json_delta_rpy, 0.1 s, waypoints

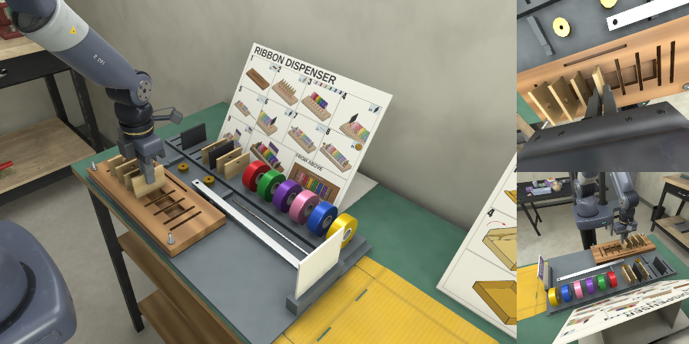R 431 123 75, 0 -1 -100, 0 -100 1, 6. Base. Camera 121 -549 637, 55 56 -61, 72 -70 1

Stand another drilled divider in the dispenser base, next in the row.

{"arm": {"position": {"x": -0.2, "y": 0.3, "z": -8.7}, "rotation": {"roll": 0.3, "pitch": 0.1, "yaw": 0.1}, "grip": 0.00}, "base": {"forward": -0.2, "left": 0.1, "turn_left": 0.0}}
